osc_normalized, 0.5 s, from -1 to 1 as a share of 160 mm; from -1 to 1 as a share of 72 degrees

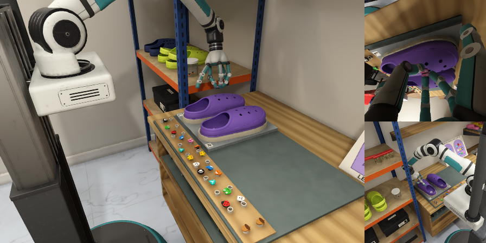R 642 121 133, -11 -38 -92, 34 -88 32, 17, tips 0 -16 147, 100 -33 139, 10 14 146, -9 14 147, -99 -33 139. Base. Camera 84 -767 541, 34 80 -49, 91 -41 -5

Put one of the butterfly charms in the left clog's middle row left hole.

[0.018, -0.012, -0.062, 0.003, -0.008, 0.003, 0.98, 0.000, 0.000, 0.000, 0.000, 0.000, 0.000, 0.000, 0.000, 0.000, 0.000, 0.000, 0.000, 0.000, 0.000, 0.000, 0.000, 0.000, 0.000]
